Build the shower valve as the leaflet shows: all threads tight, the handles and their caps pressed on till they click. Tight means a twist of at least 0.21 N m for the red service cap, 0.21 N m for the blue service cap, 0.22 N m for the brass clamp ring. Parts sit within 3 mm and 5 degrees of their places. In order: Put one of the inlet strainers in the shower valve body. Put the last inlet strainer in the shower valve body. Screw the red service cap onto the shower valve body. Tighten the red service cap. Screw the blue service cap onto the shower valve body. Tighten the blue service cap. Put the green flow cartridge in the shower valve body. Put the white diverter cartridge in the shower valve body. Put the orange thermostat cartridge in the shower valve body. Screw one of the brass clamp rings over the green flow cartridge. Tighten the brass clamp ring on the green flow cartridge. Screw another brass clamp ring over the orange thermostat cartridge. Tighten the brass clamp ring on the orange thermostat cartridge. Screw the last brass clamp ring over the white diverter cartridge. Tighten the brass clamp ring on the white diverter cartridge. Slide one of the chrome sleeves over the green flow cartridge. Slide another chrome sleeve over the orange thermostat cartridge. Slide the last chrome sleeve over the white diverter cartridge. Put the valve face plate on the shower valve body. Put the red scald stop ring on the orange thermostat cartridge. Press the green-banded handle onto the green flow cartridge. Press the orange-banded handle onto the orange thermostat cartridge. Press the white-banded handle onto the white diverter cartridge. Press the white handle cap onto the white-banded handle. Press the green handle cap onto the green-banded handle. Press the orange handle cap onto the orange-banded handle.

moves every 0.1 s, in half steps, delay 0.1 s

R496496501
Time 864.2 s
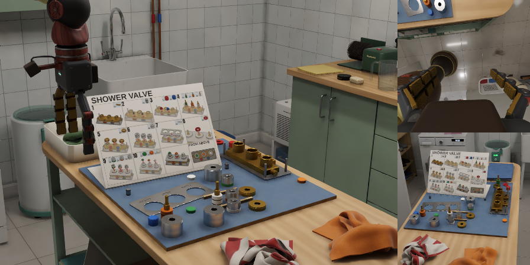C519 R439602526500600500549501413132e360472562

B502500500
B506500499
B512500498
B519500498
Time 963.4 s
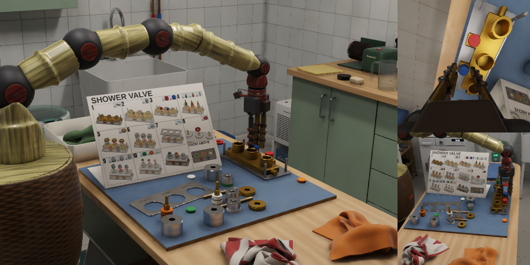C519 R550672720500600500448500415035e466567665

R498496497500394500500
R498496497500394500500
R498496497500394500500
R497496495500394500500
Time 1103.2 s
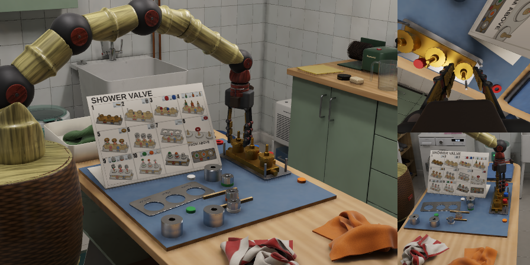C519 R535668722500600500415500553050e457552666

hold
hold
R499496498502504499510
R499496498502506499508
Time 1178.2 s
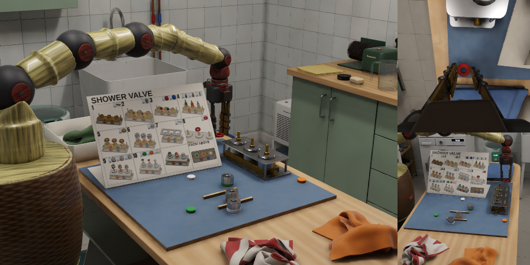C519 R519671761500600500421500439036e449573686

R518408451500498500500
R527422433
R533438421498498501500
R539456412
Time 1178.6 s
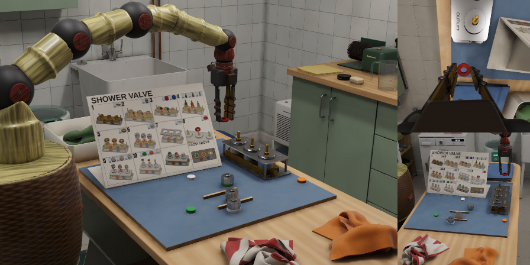C519 R524654750500600501421501438036e450557680

R542472406498498501500
R542486403500496500500
R544490402
R543496400
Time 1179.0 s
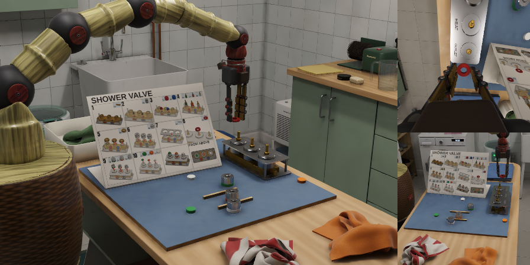C519 R533649732500600501423500436036e453548669

R542500403497498499500
R541502408
R535506417500498500500
R526512439500498500500
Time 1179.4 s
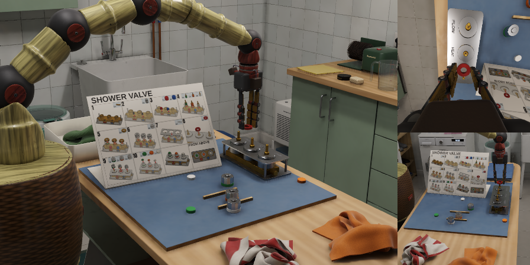C519 R543650712500600500423500436036e458544660

R516516463
R505512482
hold
hold
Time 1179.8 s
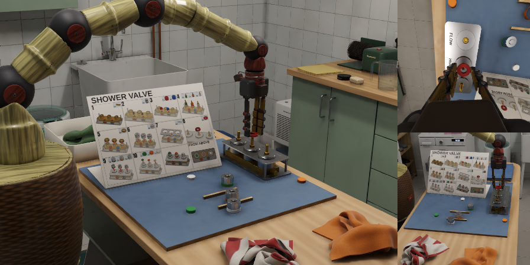C519 R546654706500600500424500435036e460545656

R496496498
hold
hold
R499508498
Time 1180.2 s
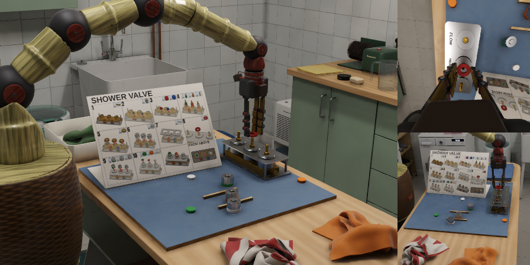C519 R546654706500600500424500435036e460545656

R499520498
R497528499
R499526498
R498520497
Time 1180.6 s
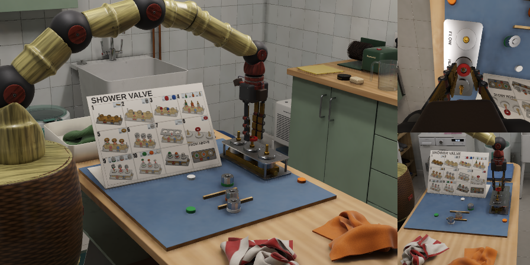C519 R546658706500600500424500435036e461547656

R498510497
R498500497
hold
hold
hold
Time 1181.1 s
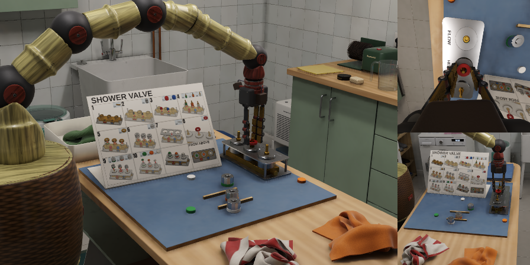C519 R545661706500600500424500435036e461548657

R501498497
R501502497
R499504496
R498504497
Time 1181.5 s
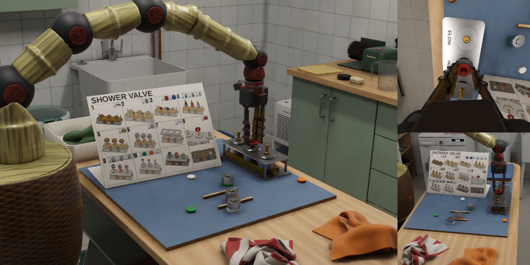C519 R546662706500600500424500435036e462549657

R498502497
R498504497
R498504497
R498506497
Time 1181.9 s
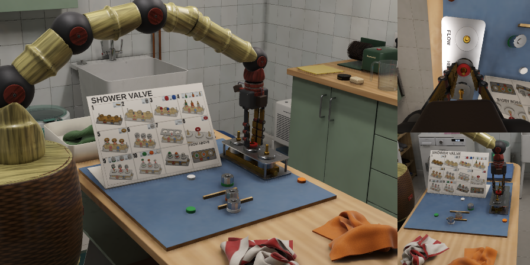C519 R546663706500600500424500435036e462550657

R499506498
R499506498
R498506497
hold
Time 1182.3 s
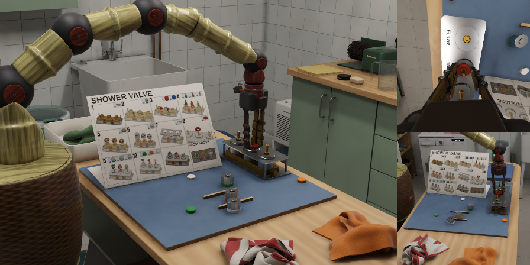C519 R546664706500600500424500435036e462551657

hold
R498502497
R498498497500500500510
R498496497
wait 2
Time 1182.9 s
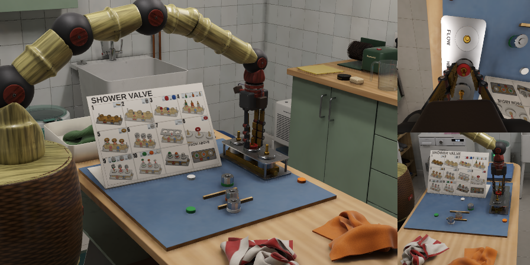C519 R546664706500600500424500435036e462551657

hold
hold
R498492497
R498476497
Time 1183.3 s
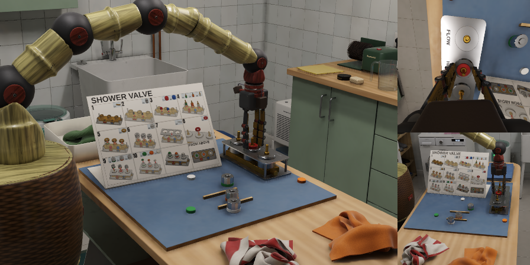C519 R546664706500600500424500435046e462550657

R496454491502500499509
R484434470
R470428445
R458442422500498500500
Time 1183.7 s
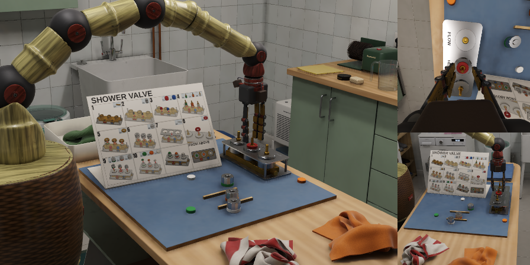C519 R545657704500600500424500435047e460544655

R450464406
R445486399
R445498399
R448518403
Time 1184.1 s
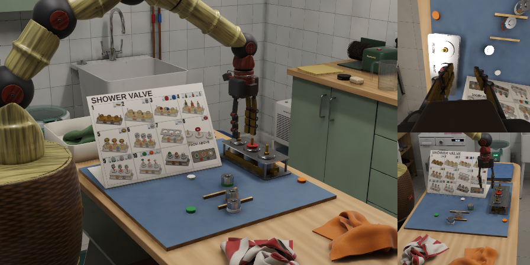C519 R535649686501600501424501434055e451527644

R451534407498498501500
R459558426
R472572449
R486570473
